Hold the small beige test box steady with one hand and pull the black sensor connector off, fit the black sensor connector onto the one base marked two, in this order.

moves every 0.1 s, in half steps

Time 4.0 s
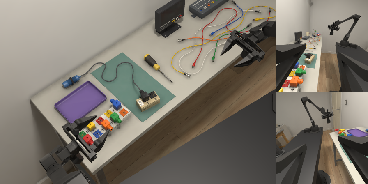C553 R573723449418510443442492581066 L464737386574508566565516426066

R498492501502500503500 L498494501503500500474
R494494502501500502500 L502494506502506503500
R486498501502498499500 L507496512500514510500
R468510502503498490500 L518500529502532524500
R448520503505496483500 L530504548500552541500
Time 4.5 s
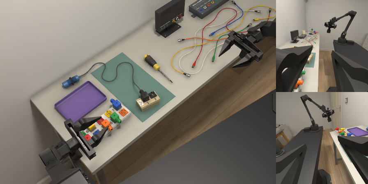C553 R571724449419513443442494581066 L466738388580513559556520419040

R428534506507494477500 L544512568502568560500
R413546510509494473500 L555520582506580577500
R402556512512496470500 L558528589513584587500
R398564513515498470500 L559534593517580592500
R396568511516502472500 L555536597522574592500
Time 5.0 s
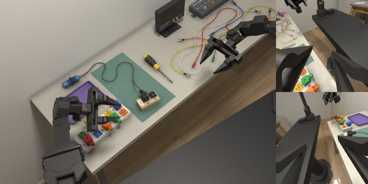C553 R553737450426533441439503579066 L477744404580558513490535407040

R398572510517504473500 L550538601527566591500
R398576510517506476500 L548538605531560590500
R396578511518506478500 L547540611533552586500
R395582512519508479500 L549542612536548584500
R394586515521510481500 L550548614538544582500
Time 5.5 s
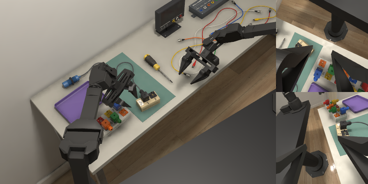C553 R534755452432553449443506582066 L487755424535594503436526428040

R397586516520510484500 L549548609540540578500
R402584515520510487500 L548546605539534571500
R412574514518510491500 L542538594536528561500
R423562510516508495500 L535528582533524551500
R439542507513506497500 L527518566527518537500
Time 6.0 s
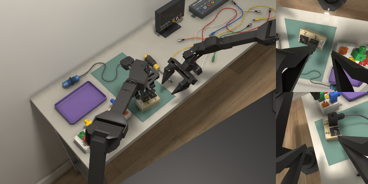C553 R517773454436565460449502586066 L495767441492598520414504449040

R454524506 L519506549520512525500
R468506505507504502500 L512496534514506514500
hold
R485488504
hold
R488486502501500504500 L503482510507500499500
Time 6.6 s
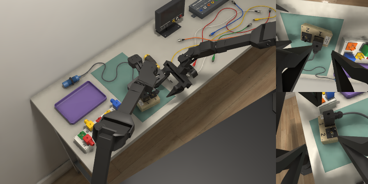C553 R514777455436567463451500587066 L497769446484595525412498452040

R481492502499502506500 L504490512507502499500
R468502502498504507500 L505504516506504501500
R453516505495508509500 L507520522507506502500
R439526507493510511500 L512528531508508501500
R438530503495508509500 L511528532510508500500
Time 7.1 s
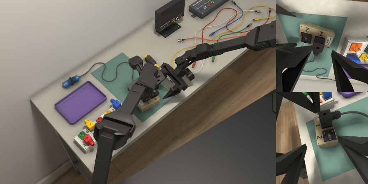C553 R509782455433565464453502588066 L497774448484595527411498454040

R443526497495506507500 L504530525507506499500
R453518489 L497528518
R460510486 L493524513503500500500
R467504488501502504500 L490518510
R474496493 L492510509
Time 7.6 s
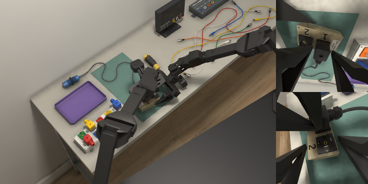C553 R502789454432564464455503589066 L497782450484595528410498456040

R479490496
hold
hold
R488482502501500504460 L498490507504500499460
R488482502501500504460
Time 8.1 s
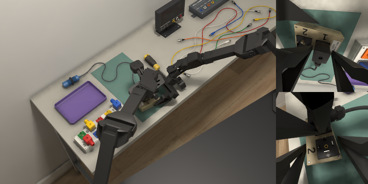C553 R500790453432564464456503590051 L497783451484595528410498456029

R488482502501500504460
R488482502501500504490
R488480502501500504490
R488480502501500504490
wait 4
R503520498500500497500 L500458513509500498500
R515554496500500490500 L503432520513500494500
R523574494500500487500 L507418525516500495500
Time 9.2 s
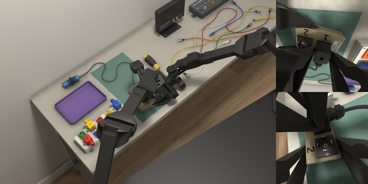C553 R500790453432564464456503590049 L497783451484595528410498456027

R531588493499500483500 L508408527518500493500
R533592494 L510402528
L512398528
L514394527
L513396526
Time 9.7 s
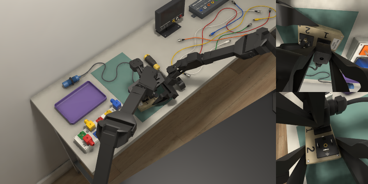C553 R500790453431563465456503590050 L497780451484595528410498456027

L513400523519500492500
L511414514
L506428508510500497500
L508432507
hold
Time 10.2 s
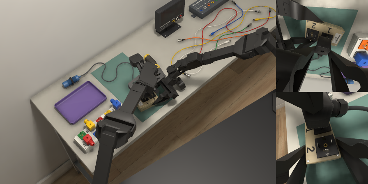C553 R500790453431563465456503590049 L497774452485594531411500455027

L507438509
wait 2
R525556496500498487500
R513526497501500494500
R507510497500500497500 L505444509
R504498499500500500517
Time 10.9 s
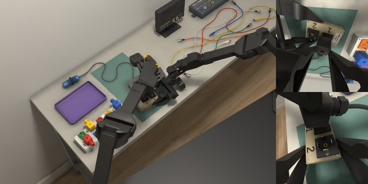C553 R500790453431563465456503590049 L498773452485594531411500455027

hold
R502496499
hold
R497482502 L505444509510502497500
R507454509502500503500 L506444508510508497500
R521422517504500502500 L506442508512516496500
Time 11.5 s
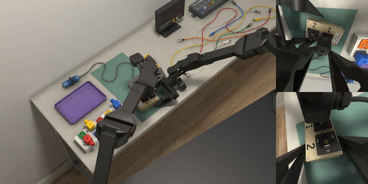C553 R501792453432564464456504590066 L498773452485594531410500456027

R545390528507500499500 L511438507515532496500
R566368537512500498500 L512438508517550496500
R586374534515500490500 L516440510522570498500
R597390519517498486500 L519444511524588498500
R599404495518498483500 L522448511527600499500
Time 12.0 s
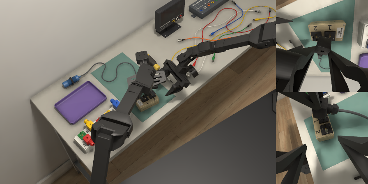C553 R515777458438572468457503590066 L500771453498592539400500495027

R595416478518496483500 L523454510529606498500
R580430475514496486500 L520474509523602497500
R561444474511496491500 L517492509517594496500
R537458483509496498500 L516488510515580496500
L517484512515570496500
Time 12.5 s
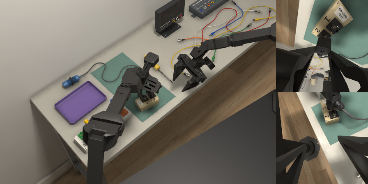C553 R531769454448581473457502590066 L504772453527588540424494565027

L517480512512556496500
R499470498 L516476510512546496500
L512480508507532497500
L507480509506522495500
L506480508505512496500
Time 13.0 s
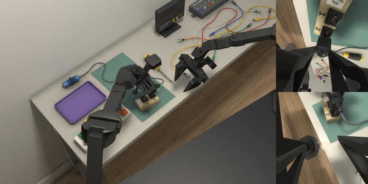C553 R532769454449582474456501590066 L506772454540586533449491585027

hold
hold
L502482509
L500486510
L496490511504502499500
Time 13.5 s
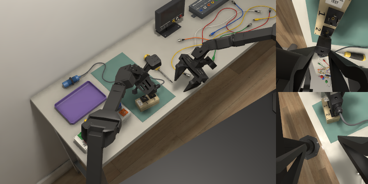C553 R532769454449582474456501590066 L506773454541586532451491587027

L494490512504504499500
L494492512
L496492511505504496500
L499492511
L499492511
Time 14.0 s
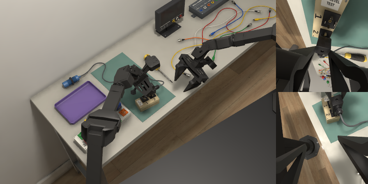C553 R532769454449582474456501590066 L505775454542586530454491588027

L496498508503500498500
L495502504502500499500
L497504502
L497504500500498500500
hold
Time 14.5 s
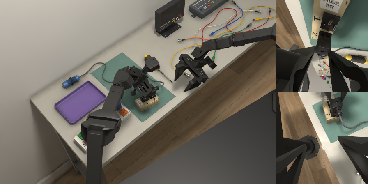C553 R532769454449582474456501590066 L505777454542586530454492588027

L498500501
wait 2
L496512495497500500500
L496528488494500502500
L493544482490500503500
L493556478488500504500
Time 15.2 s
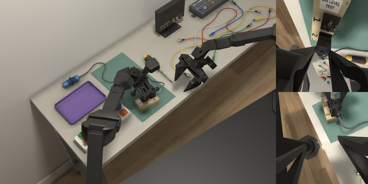C553 R532769454449582474456501590066 L505778454542586530454492589027

L493560475487500506500
L493564472
L495568471
L495570471
L495574468
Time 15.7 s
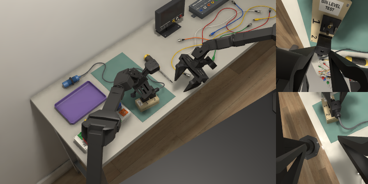C553 R532769454449582474456501590066 L504779454542585530454491588027

L494574467
L494574467
hold
hold
L497542477489502506500
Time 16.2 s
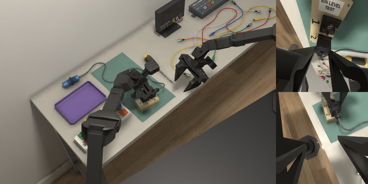C553 R532769454449582474456501590066 L505780454543585532453491588027

L498512488495502504500
L502484499501500502500
L502456506507500499500
L506442511510500497500
L506434513513500497500
L507432515
hold
L507432515
hold
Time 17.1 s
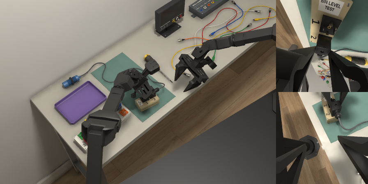C553 R532769454449582474456501590066 L505779454542585532453490588027

L506438513
L503460510507500497500
L502484506504498499500
L501496504502500499500
L501502502502500499519
L501502502
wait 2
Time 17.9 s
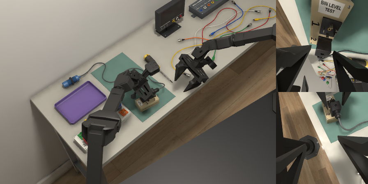C553 R532769454449582474456501590066 L504781454542585531453491588046

L501484504
L495458504504500499500
L490426500507500499500
L479398493
L473368488512498498500
L468358482
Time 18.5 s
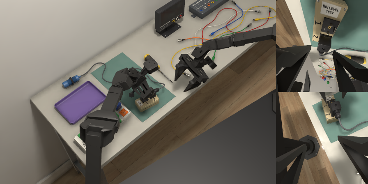C553 R532769454449582474456501590066 L502774452542586531454491588046

L467360481
L469362484510498497500
L473368488
L478386492513500497500
L483404495
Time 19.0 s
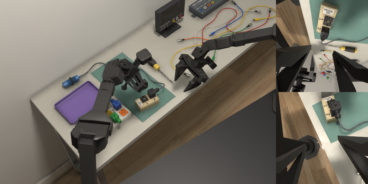C553 R532769454449582474456501590066 L497756448542585532453490588046

L490426500512500498500
L496442501
hold
hold
hold
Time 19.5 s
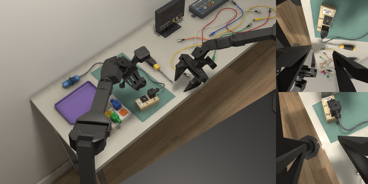C553 R532769454449582474456501590066 L496753448542585532453489588046

hold
hold
hold
hold
hold
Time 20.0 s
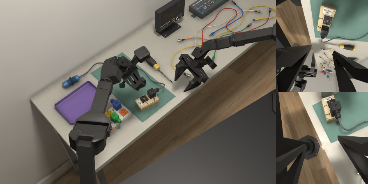C553 R532769454449582474456501590066 L496753448542585532453489588046

done
